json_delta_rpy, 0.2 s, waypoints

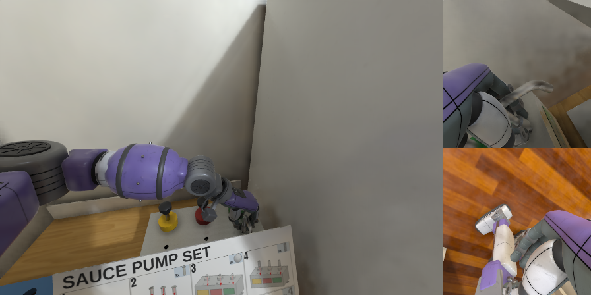R -29 -214 472, 75 43 -51, -60 12 -79, 30, tips 15 25 124, 21 69 125, 4 69 126, -12 70 122. L 473 11 933, 2 -3 -100, -43 90 -3, 8, tips 15 -34 124, 24 -58 125, 6 -56 125, -10 -43 55. Base. Camera 180 18 1331, 88 17 -45, 20 -98 0

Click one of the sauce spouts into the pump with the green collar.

{"right": {"position": {"x": -0.1, "y": -0.2, "z": -0.2}, "thumb": {"thumb_x": -0.2, "thumb_y": -0.2, "thumb_z": 0.0}, "index": {"index_x": 0.0, "index_y": -0.1, "index_z": -0.3}, "ring": {"ring_x": 0.0, "ring_y": 0.3, "ring_z": 0.1}}, "left": {"position": {"x": -1.0, "y": -0.2, "z": -5.0}, "rotation": {"roll": 0.0, "pitch": 0.1, "yaw": 0.0}, "grip": 0.00, "thumb": {"thumb_x": 1.4, "thumb_y": -16.6, "thumb_z": -5.9}, "index": {"index_x": -2.7, "index_y": 13.2, "index_z": -5.6}, "middle": {"middle_x": 0.0, "middle_y": 6.5, "middle_z": -3.1}, "ring": {"ring_x": 0.0, "ring_y": 0.0, "ring_z": -0.1}}}
